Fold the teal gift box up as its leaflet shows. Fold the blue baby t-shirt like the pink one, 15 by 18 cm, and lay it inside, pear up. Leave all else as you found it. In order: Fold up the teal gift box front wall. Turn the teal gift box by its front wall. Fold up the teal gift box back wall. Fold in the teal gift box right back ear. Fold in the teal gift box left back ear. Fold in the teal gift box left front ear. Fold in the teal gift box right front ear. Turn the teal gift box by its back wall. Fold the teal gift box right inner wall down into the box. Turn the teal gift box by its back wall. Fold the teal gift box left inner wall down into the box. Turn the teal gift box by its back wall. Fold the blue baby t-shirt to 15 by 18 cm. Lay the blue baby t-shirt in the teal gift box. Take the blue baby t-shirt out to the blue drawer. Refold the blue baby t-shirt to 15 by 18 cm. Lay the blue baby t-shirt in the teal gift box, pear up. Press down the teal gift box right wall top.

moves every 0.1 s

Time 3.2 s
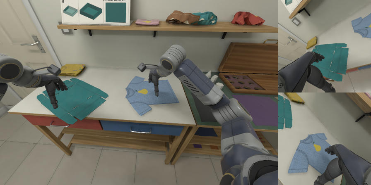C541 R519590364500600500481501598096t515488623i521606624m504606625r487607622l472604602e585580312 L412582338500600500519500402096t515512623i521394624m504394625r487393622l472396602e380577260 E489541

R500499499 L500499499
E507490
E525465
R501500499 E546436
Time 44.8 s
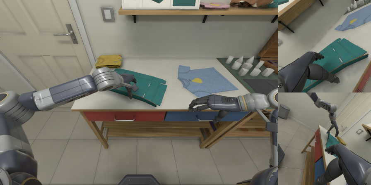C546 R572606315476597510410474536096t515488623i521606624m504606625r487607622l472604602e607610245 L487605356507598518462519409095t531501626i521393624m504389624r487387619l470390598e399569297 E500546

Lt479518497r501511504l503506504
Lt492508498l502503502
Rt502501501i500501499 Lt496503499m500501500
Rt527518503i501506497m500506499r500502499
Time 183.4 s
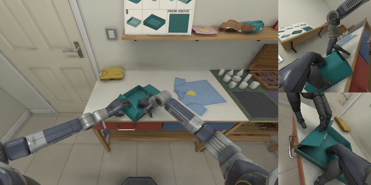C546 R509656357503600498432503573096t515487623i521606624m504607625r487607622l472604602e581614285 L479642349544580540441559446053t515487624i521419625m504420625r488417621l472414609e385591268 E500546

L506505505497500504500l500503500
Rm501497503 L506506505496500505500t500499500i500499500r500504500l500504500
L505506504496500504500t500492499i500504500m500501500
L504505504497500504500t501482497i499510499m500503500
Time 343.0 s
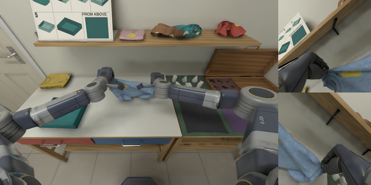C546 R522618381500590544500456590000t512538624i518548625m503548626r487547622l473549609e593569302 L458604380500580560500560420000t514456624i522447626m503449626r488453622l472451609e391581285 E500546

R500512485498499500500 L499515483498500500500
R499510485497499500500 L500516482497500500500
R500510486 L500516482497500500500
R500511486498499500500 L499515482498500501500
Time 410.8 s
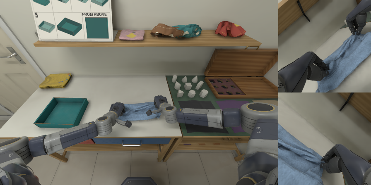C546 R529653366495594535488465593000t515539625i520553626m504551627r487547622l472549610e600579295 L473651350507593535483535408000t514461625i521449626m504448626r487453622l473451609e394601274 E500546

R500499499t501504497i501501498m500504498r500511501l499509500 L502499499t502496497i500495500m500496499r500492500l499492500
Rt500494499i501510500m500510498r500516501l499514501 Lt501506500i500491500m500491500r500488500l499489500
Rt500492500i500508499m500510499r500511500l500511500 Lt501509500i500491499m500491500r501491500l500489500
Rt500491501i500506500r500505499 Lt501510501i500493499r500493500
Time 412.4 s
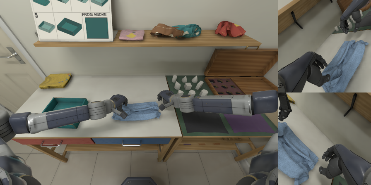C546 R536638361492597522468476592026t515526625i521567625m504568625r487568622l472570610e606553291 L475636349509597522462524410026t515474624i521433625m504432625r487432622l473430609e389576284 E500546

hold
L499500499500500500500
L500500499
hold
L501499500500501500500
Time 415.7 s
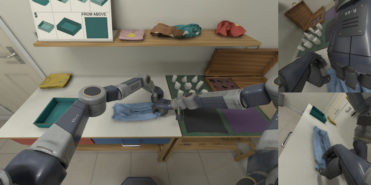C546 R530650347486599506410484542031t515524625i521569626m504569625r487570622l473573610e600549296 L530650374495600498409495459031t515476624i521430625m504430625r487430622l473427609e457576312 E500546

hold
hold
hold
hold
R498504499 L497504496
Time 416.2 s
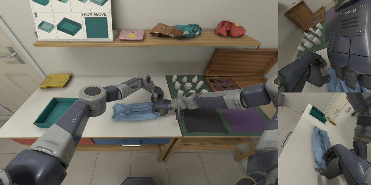C546 R531650347486599507411484542031t515524625i521569626m504569625r487570622l473573610e600549296 L530650374495600498409495459031t515476624i521430625m504430625r487430622l473427609e457577312 E500546

R498510500 L496510494
R498512500 L496512495
R499510499 L496511496
R500508499 L497508497
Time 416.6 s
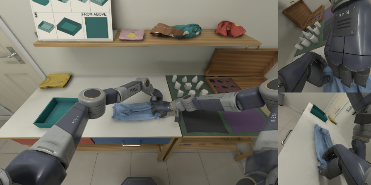C546 R530655347486599506410484542031t515524625i521569626m504569625r487570622l473573610e600553297 L529655373495600498409495459031t515476624i521430625m504430625r487430622l473427609e456579311 E500546

R500505499 L498504498
L499502498
R499503499 Lt501501500
Rt501499500
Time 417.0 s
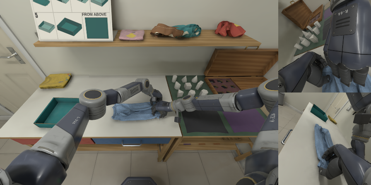C546 R530656348486599506410485542030t515524624i521569626m504569625r487570622l473573610e600554298 L529656373495600498409495459031t514476624i521430625m504430625r487430622l473427609e456580311 E500546

hold
Rt501504500i500495500m500495500r500495500l500496500 Lt501497500i500504500m500504500r500504500l500504500
Lt501496500m500505500r500505500
Rt500504500i500494500m500495500r500494500l500495500 Li500505500m500505500r500505500l500505500
Rt500504500i500494500m500494500r500494500l500495500 Lt500496500i500505500m500505500r500505500l500505500
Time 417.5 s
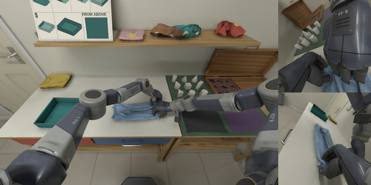C546 R531656348486599506410485542023t515526624i521564626m504565626r487565622l473569610e600554298 L529656373495600498409495459025t515474624i521433625m504435625r487434622l473431609e456580311 E500546

Rt500504500i500494500m500494500r500494500l500494500 Lt500496500i500505500m500505500r500505500l500505500
Rt500504500i500494500m500494500r500494500l500494500 Li500505500m500505500r500505500l500505500
Rt500504500i500494500m500494500r500494500l500494500 Lt501495500i500505500m500506500r500505500l500505500
Rt500505500i500493499m500494499r500494500l500494500 Li500505500m500506500r500505500l500505500
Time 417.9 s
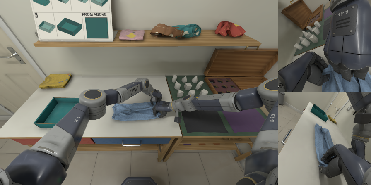C546 R530656348486599506410485542013t515530624i521558626m504558626r487557622l473561610e600554298 L529656373495600498409495459017t515472624i521440626m504441626r487441622l473438609e457580312 E500546

Rt500505500i500493499m500494499r500494500l500494500 Lt500494500i500505500m500506500r500505500l500506500
Rt500505500i500494500m500494500r500494500l500494500 Lt500494500i500506500m500506500r500506500l500506500
Rt500506500i500495500m500495500r500494500l500494500 Lt500493500i500506500m500506500r500506500l500506500
Rt500506500i500495499m500495500r501495499l500494500 Lt500493499i500506499m500506499r500506500l500506500
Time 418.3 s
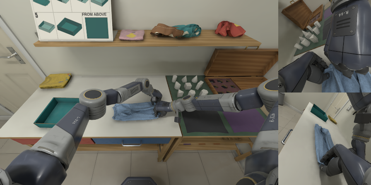C546 R530656348486599506410485542002t515534625i522551626m504551626r487550622l472554610e600554298 L529656373495600498409495459006t514468625i521446626m504448626r487448622l473445610e457580312 E500546

Rt500507500m500496500 Lt501497499i500507499m500505499r500506500l500506500
Rt500508500i499496499l500497499
Rt501508498i499495498m500497499 Lt501488497i499505498m501503498
Rt502517494i498491496m501495497 Lt502479494i498508496m501504497
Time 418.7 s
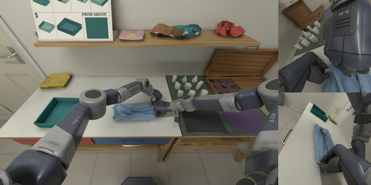C546 R530656348486599506410484542000t515536626i521550626m503549627r488547621l473549609e600554298 L529656373495600498409495459003t514468625i522450625m504451626r487453622l473451610e457580312 E500546

Rt503524490i498486494m501493496 Lt503473490i498510495m501506496
Rt503527489i498485494m501492496
Lt503476491
hold
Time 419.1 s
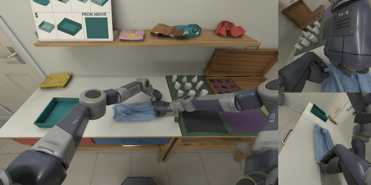C546 R530656348486599507410484542000t514537625i521550625m504548626r488547621l472549609e600554298 L529656373495600498409495459001t514465625i520449625m504450626r487454622l473451610e457580312 E500546

hold
R499497499 L499497500
R499493498 L498492500
R498487498500500499500 L495487500501500499500e491491503
R495482497499500498500 L491483499501500498500e484489504
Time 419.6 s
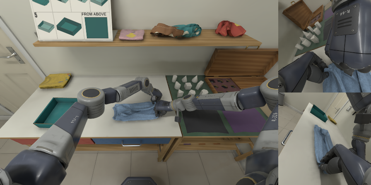C546 R530653347486599506410485542000t514537625i521550625m504548626r488547621l472549609e599551297 L528654373495600498409495459001t514465624i520448625m504449626r487454622l473451610e454578312 E500546

R491478497499500498500 L486480498501500497500
R486476497499500498500 L481479498
R481475497499500498500 L478477499501500498500
R480477497499500498500 L479479499501500498500
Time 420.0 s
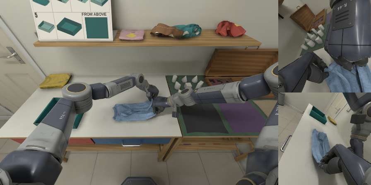C546 R525643346489599505410488542000t514537625i521550625m504548626r488547621l472549609e594540299 L521645373499600500409499459001t514465624i520448626m504449626r487454622l473451610e442573313 E500546

R487485498 L486487499
L495495498
hold
R501500499
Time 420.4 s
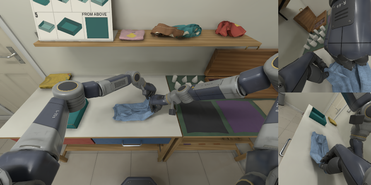C546 R522639346490599504410490542000t514537625i521550625m504548626r488547621l472549609e591536299 L518641373500600500409500459001t514465624i520448626m504449626r487454622l473451610e438571313 E500546

hold
hold
hold
R498500498 L498500499
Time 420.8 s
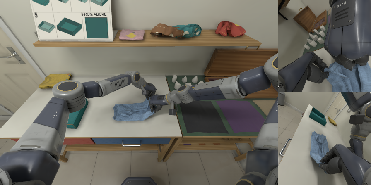C546 R522639346490599504410489542000t514537625i521550625m504548626r488547621l472549609e591536299 L518641373500600500409500459001t514465624i520448626m504449626r487454622l473451610e438571313 E500546

hold
hold
hold
hold
Re505505499
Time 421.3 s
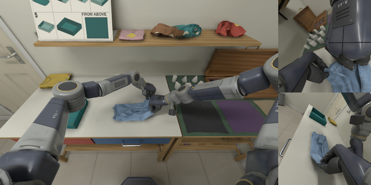C546 R522640345490599504410489542000t514537625i521550625m504548626r488547621l472549609e591536299 L518641373500600500409500459001t514465624i520448626m504449626r487454622l473451610e438572313 E500546

Re509510498
Re509511498
Re510512497
Re510513497
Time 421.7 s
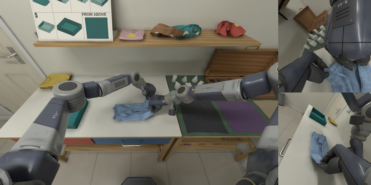C546 R521640345490599504410489542000t514537625i521550625m504548626r488547621l472549609e595540298 L517642373500600500409500459001t514465624i520448626m504449626r487454622l473451610e438572313 E500546

R500499499e509513497
Re510515496
Re510517496
Re511518495
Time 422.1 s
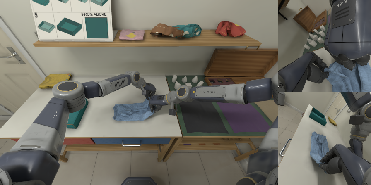C546 R521640345490599504410489542000t514537625i521550625m504548626r488547621l472549609e600546296 L517642373500600500409500459001t514465624i520448626m504449626r487454622l473451610e438572313 E500546

Re512521494
Re511523494
Re509525494
Re509529493
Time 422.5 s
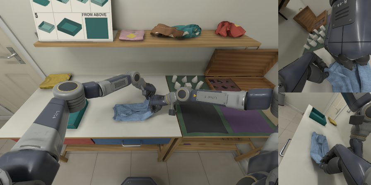C546 R522640345490599504410489542000t514537625i521550625m504548626r488547621l472549609e605555293 L518642373500600500409500459001t514465624i520448626m504449626r487454622l473451610e438572313 E500546

Re509532491 Le502502500
Re507536490
Re505539489
R500499500e502542488
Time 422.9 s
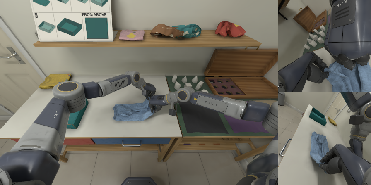C546 R521640345490599504410489542000t514537625i521550625m504548626r488547621l472549609e609570288 L517642373500600500409500459001t514465624i520448626m504449626r487454622l473451610e438572313 E500546

Re499543487
Re495543487
R491492498500500499500e490532496 L491491498501500499500e492495500
R478479497500500498500e487507513 L479480497501500497500e477489497
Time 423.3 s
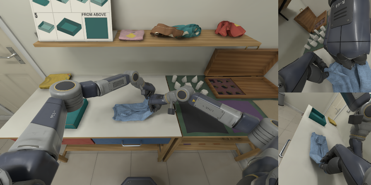C546 R519637345491599504410490542000t514537625i521550625m504548626r488547621l472549609e606587283 L515639373500600501409501459001t514465624i520448626m504449626r487454622l473451610e435571313 E500546

R467470497499500497500e484486526 L470472497501500496500
R463468497499500497500 L466470497501500497500
R463470497499500497500 L466471497501500497500
R464473496499500497500 L466474496501500497500
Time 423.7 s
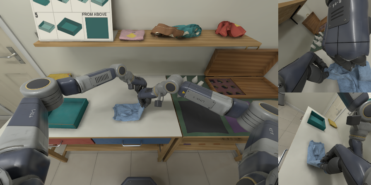C546 R504624344495600502410495542000t514537625i521550625m504548626r488547621l472549609e600579294 L501627372506600503409506459001t514465624i520448626m504449626r487454622l473451610e421565309 E500546

R463485497500499498500e467511521 L466484496501500497500e471499487
R463501497500499498500e456550510 L466499497502501497500e474506486
R465518497498500498500e452558502 L466514497502501497500
R466529497498501498500e456543499 L466524497501500497500
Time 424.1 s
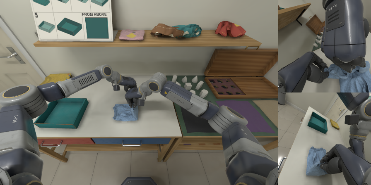C546 R488627344499600500409499542000t514537625i521550625m504548626r488547621l472549609e583592300 L486628371510599505409512460001t514465624i520448626m504449626r487454622l473451610e408568303 E500546

R467533497499501497500e461530498 L468529497501500497500
R468533497500500497500e464522498 L469531497501500497500
R470531497500500498500e468516498 L471529496501500497500
R473528497500500498500e471512498 L474526496501500497500
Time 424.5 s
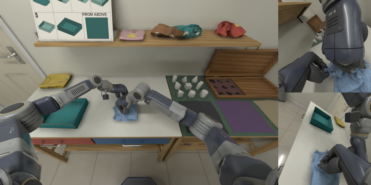C546 R475641343503600498409503542000t514537625i521550625m504548626r488547621l472549609e567603299 L473642370515599507410517460001t514465624i520448626m504449626r487454622l473451610e401579295 E500546

R478522497500500498500e475509499 L479521497501500497500
R482517497499500498500e478506499 L483516497502500497500
R489510498 L489510497
R496504498
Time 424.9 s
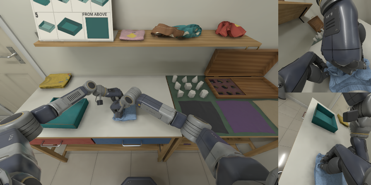C546 R468648342506600497409506542000t514537625i521550625m504548626r488547621l472549609e558606299 L467648370519598509411521460001t514464624i520448626m504449626r487454622l473451610e399587290 E500546

hold
hold
hold
R500499499
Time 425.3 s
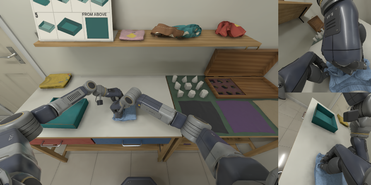C546 R468648342505600497409506542000t514537625i521550625m504548626r488547621l472549609e558606299 L467648370519598509411521460001t514464624i520448626m504449626r487454622l473451610e399587290 E500546

hold
L502499499
hold
hold
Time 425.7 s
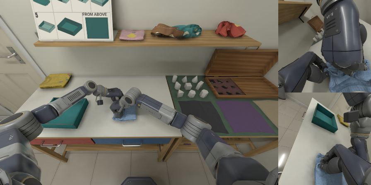C546 R468648342505600497409506542000t514537625i521550625m504548626r488547621l472549609e558606299 L467648370519598509411521460001t514464624i520448626m504449626r487454622l473451610e399587290 E500546

hold
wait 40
R510490500 L509490500
R520480500501500501500 L518480500499500502500
R528474500501500502500 L526474500499500503500
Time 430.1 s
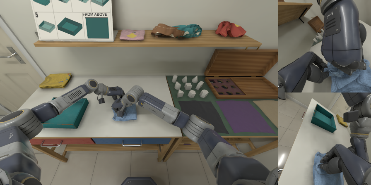C546 R471645342505600497410506542000t514537625i521550625m504548626r488547621l472549609e562606298 L470645370519598508411520460001t514464624i520448626m504449626r487454622l473451610e400584292 E500546

R533474499501500502500 L532472499498500504500
R536474499501500502500 L534473500498500504500e515472521
R537475500 L535475500499500504500e518472521
R535479500500500502500 L533479500499500503500e520479518
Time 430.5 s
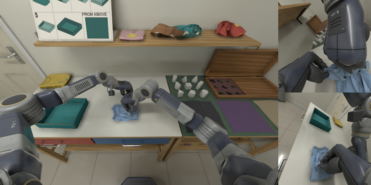C546 R486633342502600499409502542000t514537625i521550625m504548626r488547621l472549609e572606295 L484632370512599505409513460001t514464624i520448626m504449626r487454622l473451610e405572300 E500546

R530485499 L529484499499500502500e519484515
R520494498500500501500 L519493499e514492510
R507502499 L508502499e507501504
R493510500500500499500 L493510499e498510497
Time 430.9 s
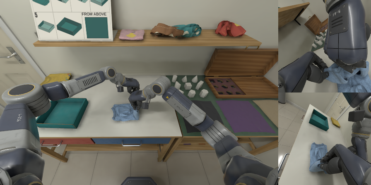C546 R495629342499600500409500542000t514537625i521550625m504548626r488547621l472549609e578607292 L493629370510599504409511460001t514464624i520448626m504449626r487454622l473451610e410567305 E500546

R482517499499500497500 L483517498501500498500
R477521499 L476521499502500496500
R475522499499500498500 L474523499502500496500
R476522498499500498500 L475522498502500496500
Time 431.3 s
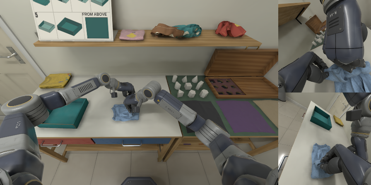C546 R486638342503600498409504542000t514537625i521550625m504548626r488547621l472549609e572607294 L484638370514599506410515460001t514464624i520448626m504449626r487454622l473451610e405577299 E500546

R478521498500500498500 L477521497502500496500
R482519498500500499500 L481518498e495517489
R486514499500500499500 L486514498501500498500e498511493
R490509499 L491510499
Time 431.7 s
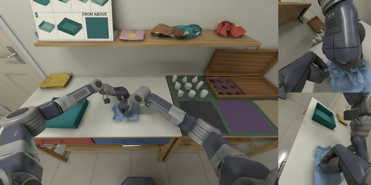C546 R478647342506600497409507542000t514537625i521550625m504548626r488547621l472549609e565608296 L476646370519598509411521460001t514464624i520448626m504449626r487454622l473451610e402586293 E500546

R494506499 L494506499
L498502499
R500500499 L500500499
hold
hold
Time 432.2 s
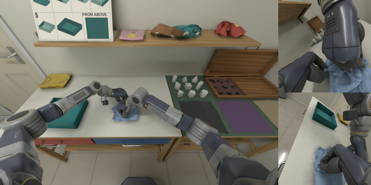C546 R476649342506600497410506542000t514537625i521550625m504548626r488547621l472549609e564608296 L474649370519598509411521460001t514464624i520448626m504449626r487454622l473451610e402587293 E500546

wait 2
R502499499
hold
R502499499
hold
